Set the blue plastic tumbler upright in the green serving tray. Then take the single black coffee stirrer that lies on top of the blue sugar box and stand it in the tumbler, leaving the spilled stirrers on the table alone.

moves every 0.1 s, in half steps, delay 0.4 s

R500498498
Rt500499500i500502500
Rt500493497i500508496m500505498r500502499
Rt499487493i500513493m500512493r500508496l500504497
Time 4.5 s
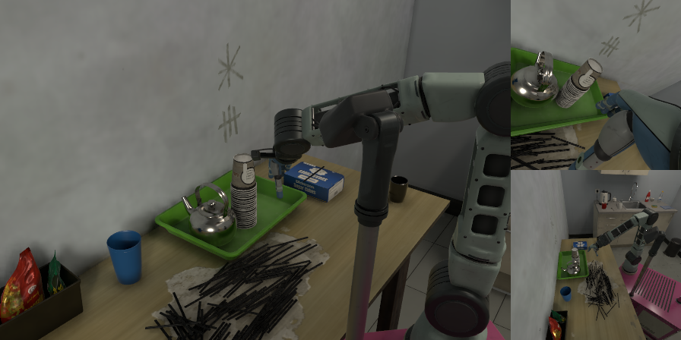C529 R507663520501600500487500599080t513490603i518589604m503590605r489590602l476588586e606584460

Rt500483489i500518488m500514491r500512493l499510493
Rt499486489i500516488m500513490r500517488l498515486
Ri500511490m500510491r500513490l498513488
Rr500509493
Rm500504497
Rt501500500i500499501m500501501r500499501
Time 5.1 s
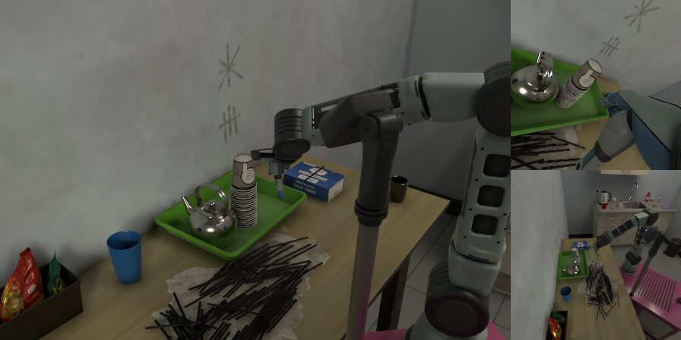C529 R507663520501600500487500599080t512474595i518602598m503602598r489600597l476593582e606584460

R489500491500496500500t501507506i500490508m500491508r500489508l502495505
R470502476500488500500t501509508i500495505m500495505r500494504l501498503
R449504459500482500500t501508505i500496502m500497500r500495503l501497503
R432506448500476500500t500499499i500495503m500496503r500496503l500498502
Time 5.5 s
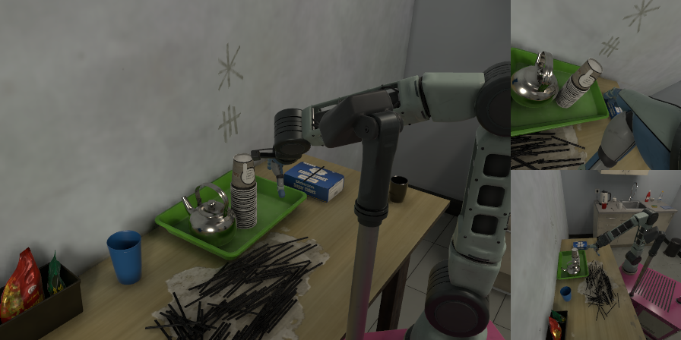C529 R507663520501600500487500599080t511469590i518610590m503610591r489611588l474603572e606584460

R424508443500472500500t500498498m500495503
R414508440500468500500t500499500l500499501
R412508444500466502500t500503502m500497502
R408512446500466502500t500503502
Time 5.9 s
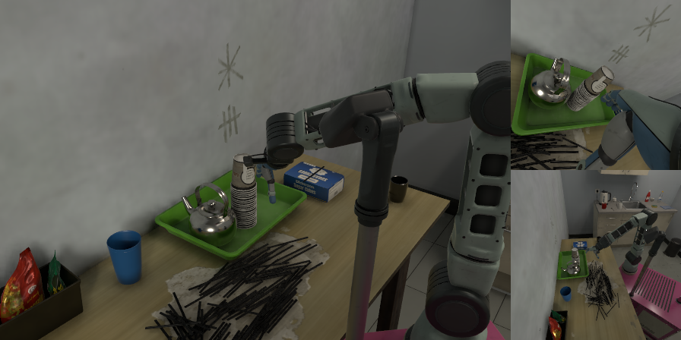C529 R499664513501600500477500597080t513477596i518603595m503605595r489603594l476598578e603584461

R407512452500466502500t500506503i500497502
R403514460500466500500t501517507i500490504m500494502
R400514467500464500500t500502501i500499500m500499500
R398516475500466502500t500496498i500504498m500502499
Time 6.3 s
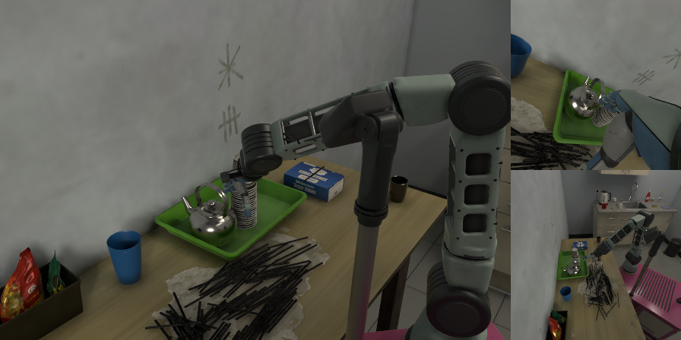C529 R480666501501600500454500589080t513477596i518599598m503600599r489600597l476597579e593584463

R399516485500466502500
R397518493500466502500
R400518505500468502500
R403520512500470502500
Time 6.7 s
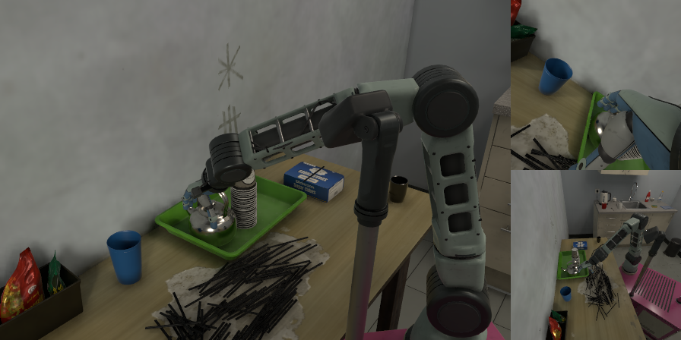C529 R459669493501600500433500574080t513486601i518594600m503597600r489600597l476597579e579587467

R417518519500474502500
R429516521498478500500
R443510520500482500500
R455508517500486502500
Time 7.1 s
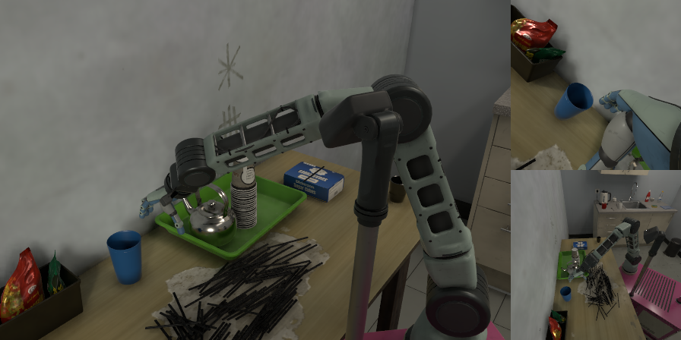C529 R436673492500600501417500555080t513480598i518599599m503600599r489600597l476597579e561593473

R467506512500490502500
R478504507500494502500
R490500503
R498500500500498500500
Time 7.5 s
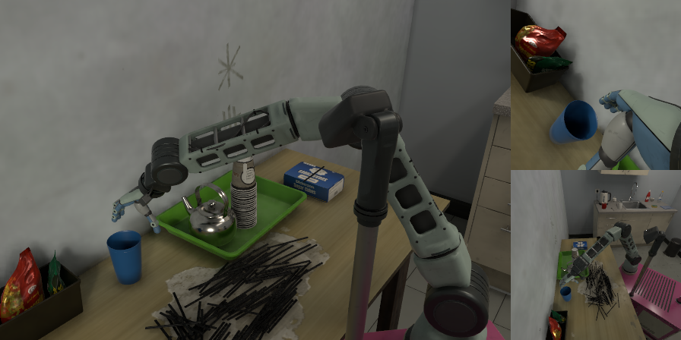C529 R422677496501600500409501541080t513480598i518599599m503600599r489600597l476597579e548601482

hold
hold
R502496498
hold
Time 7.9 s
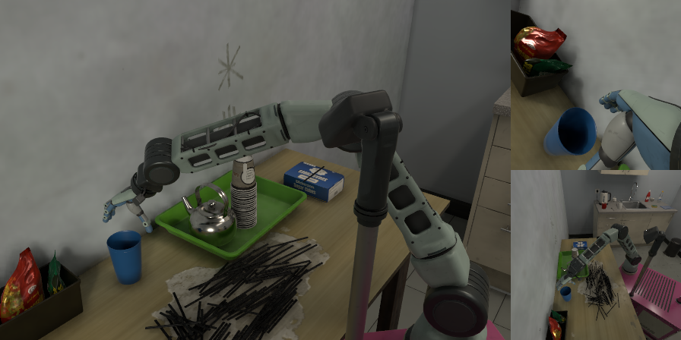C529 R417678498500600500407500538080t513480598i518599599m503600599r489600597l476597579e544605485

R502496498
R502494496
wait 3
R489512493
R479528487
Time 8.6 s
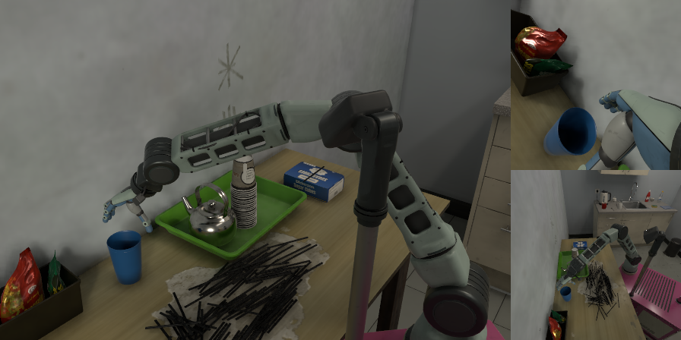C529 R417678498500600500407500537080t513480598i518599599m503600599r489600597l476597579e544605486

R479544487
R489552493
R496548494
R500538498
R502526500
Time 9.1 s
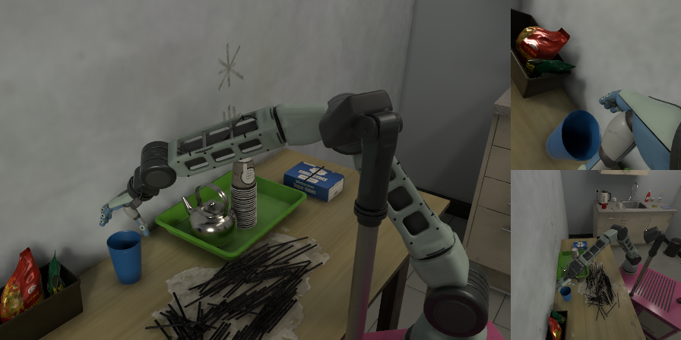C529 R415681496500600500407500537080t513480598i518599599m503600599r489600597l476597579e541607485

R502514498
R502504498
hold
hold
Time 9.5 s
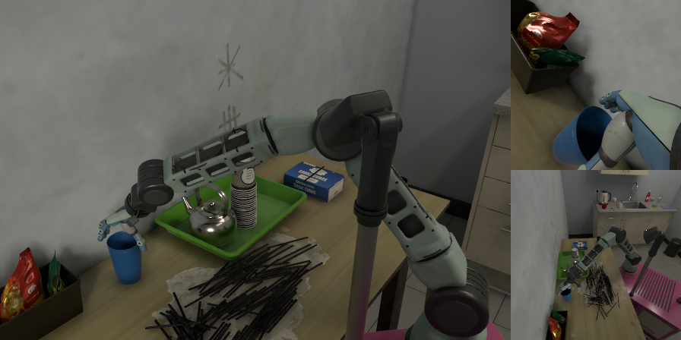C529 R413691495500600500407500537080t513480598i518599599m503600599r489600597l476597579e537609485

Rt500502502i500496503m500496503r500495503l500496503
Rt500511506i500488506m500488506r500487505l500490508
Ri500487506m500488505l500490507
Ri500487504m500488503r500489503l500491506
Rt500505502i500498501m500490501r500489501l501492504
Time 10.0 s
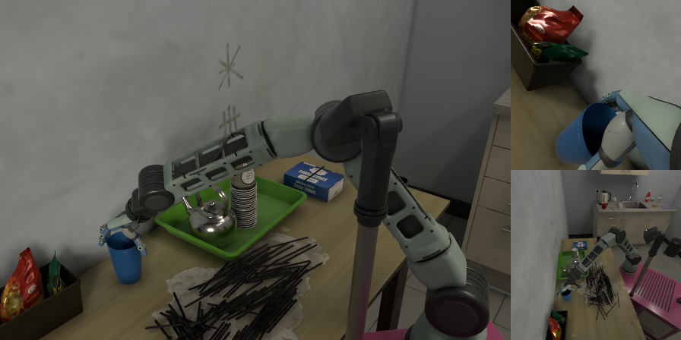C529 R413694495500600500407500537080t513480598i518599599m503600599r489600597l476597579e536610485

Rt500501500i500496501m500497500r500493500
Rt500508502i500493501m500501500r500497500
Rt500518504i500489502m500500501r500499500
Rt500524505i500490502m500497500r500498500
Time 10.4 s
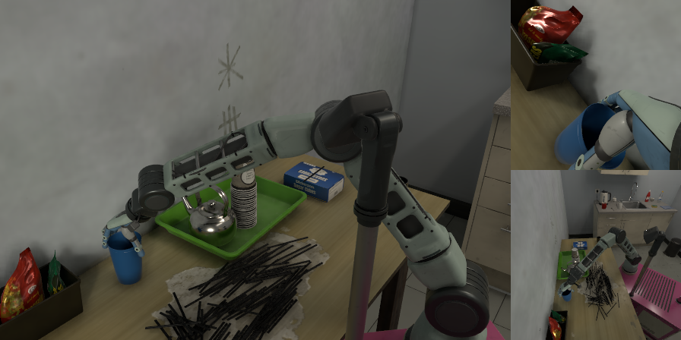C529 R413693495500600500407500537080t513488603i518587604m503587605r489586602l476586587e536610485

Rm500495500
Rt499515502i499489502m500494500r501495501l500499501
Rr501494501l500498501
hold
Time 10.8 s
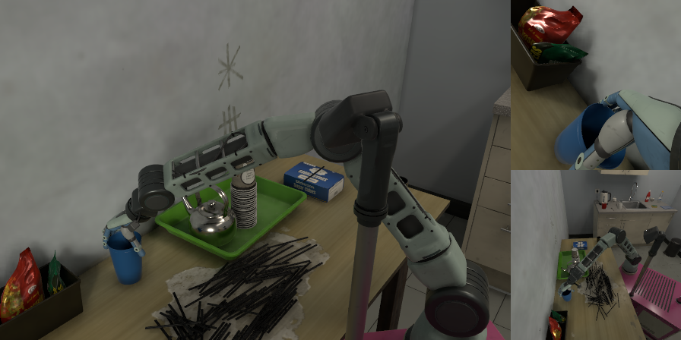C529 R413693495500600500407500537080t513488602i518584605m503585605r489582602l477580589e536610485

R502496500
R504482500
R508464499
R516442499
R532434498500502500500
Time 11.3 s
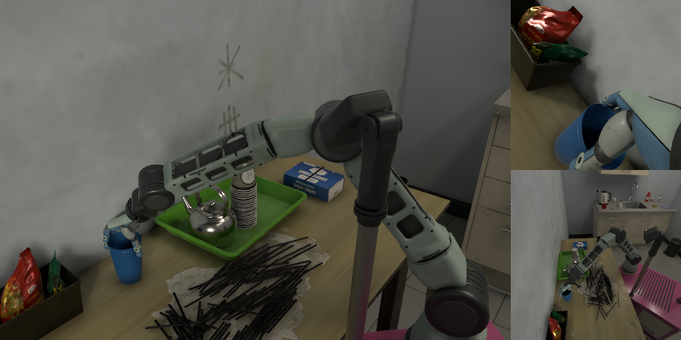C529 R413693495500600500407500537076t513494604i518583605m503583605r489581602l477580590e536610485

R560432500500504500500
R586444502500506500500
R600462503500506500500
R609478505500506500500t498513503i499492502r501496500l501500500
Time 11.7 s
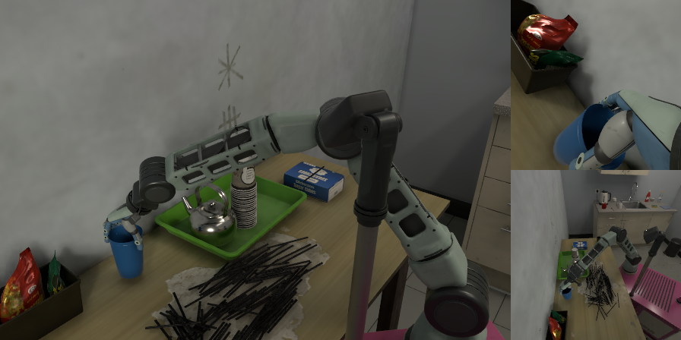C529 R414687496500600500407500537076t513494604i518582605m503583605r489581602l477579590e539608485

R613484505500506500500
R613486505500508498500
R615488505500508498500t499517503m500498501r500497500
R611492505500506500500
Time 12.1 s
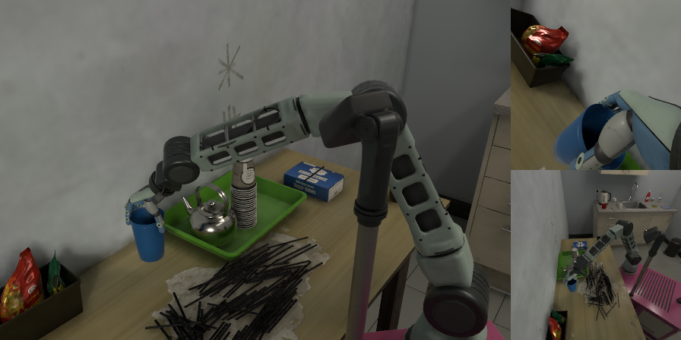C529 R431676497500600500409500541076t513494604i518582605m503583605r489581602l477579590e556597481

R613492511500506500500
R609496515500506498500t499515503m501496500r501496501
R608498527500508498500
R603498539500508500500
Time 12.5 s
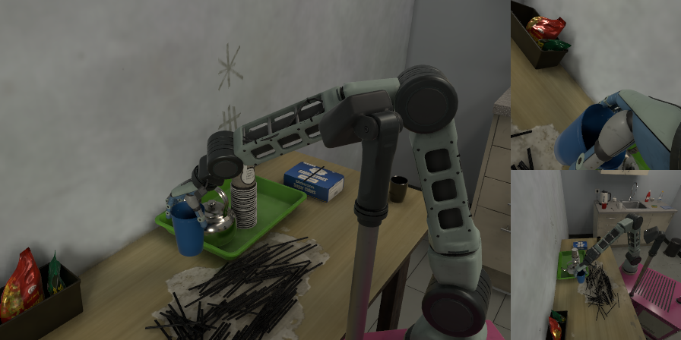C529 R455673498500600500411500545080t512491604i518584605m503583606r489581602l477580590e576588474

R594496554500508500500m500497500r501498500
R588496564500508498500
R581498575500508498500
R577498581502508500500
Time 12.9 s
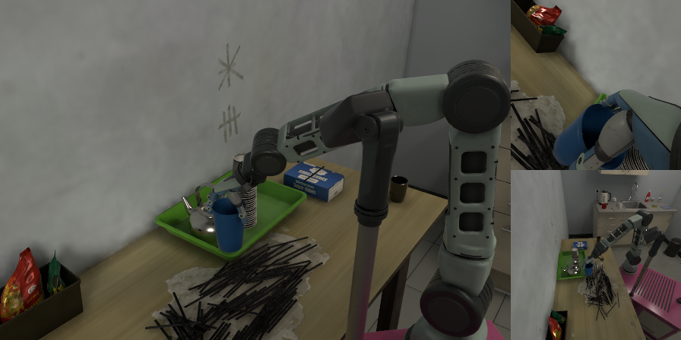C529 R479673502500600500413500550080t512491604i518584605m504583606r489581602l477580590e595584464

R572498587502508500500
R568498590500508500500t501516503r500497500
R564500592500508498500
R556500595502508498500
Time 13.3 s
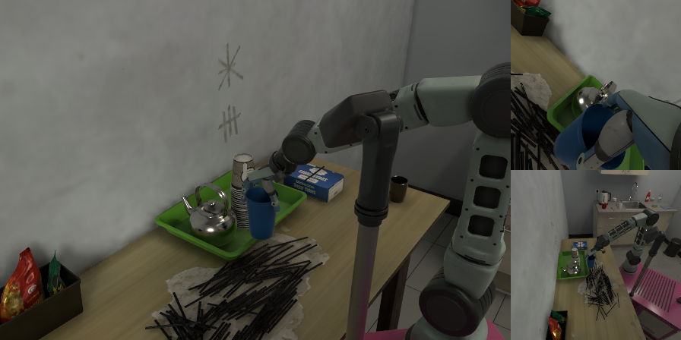C529 R498673516500600499416500555080t512491604i518584605m504583606r490582602l477580590e605584458

R531502598502508500500
R507504604500506500500r501496501
R486508595500504500500
R476508586
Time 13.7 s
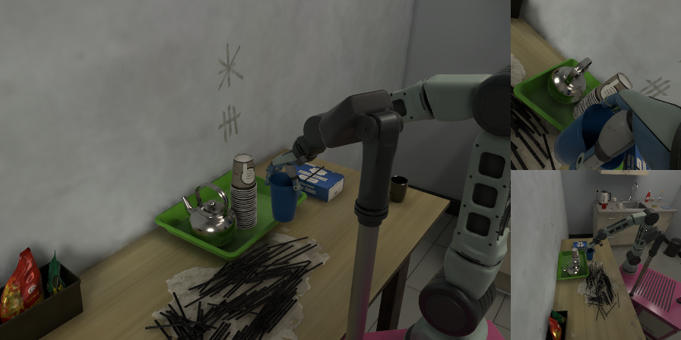C529 R513673536500600500420500560079t513492604i518584605m503583606r489582602l477580590e607584459

R473508570502502500500t499514503r500497500
R474508560
R477506548
R482502533
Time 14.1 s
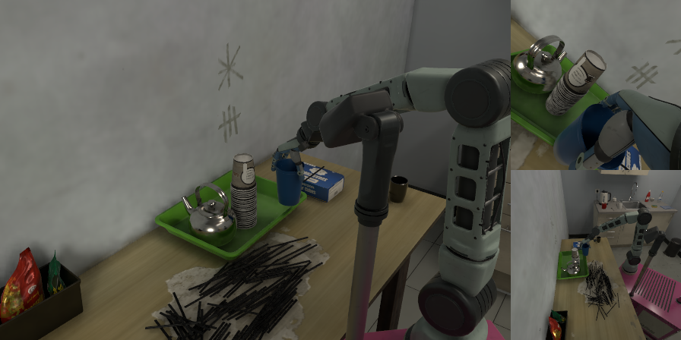C529 R515674558500600499423500563079t513492604i518584605m503583606r489581603l477580590e598584470

R487500523500502500500
R493500514
R496500506
hold
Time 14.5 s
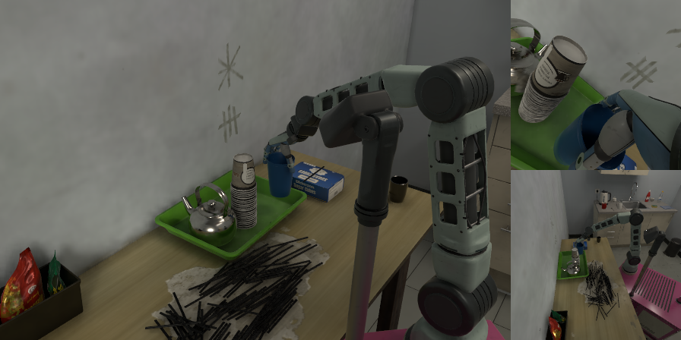C529 R510676572500600500423500564080t513490604i518584605m503583606r489581602l477580590e589587481

hold
hold
R500516496e490502501
R498536496
